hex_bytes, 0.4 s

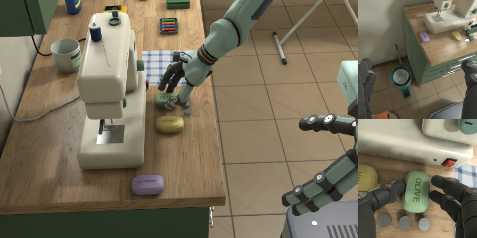R -54 856 1032, -61 79 5, -8 -12 99, 47, tips 0 -35 177, 15 34 178, -15 34 178. L 209 607 540, -70 66 27, 28 -9 95, 152, tips 0 92 177, 15 -91 178, -15 -91 178. Camera 891, -2 68 73, 100 3 0

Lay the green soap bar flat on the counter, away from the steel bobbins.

7C47F486D800800800CAA8008277F38007D37FA8007DD7F5800800800800800800000800800800800800800800800800
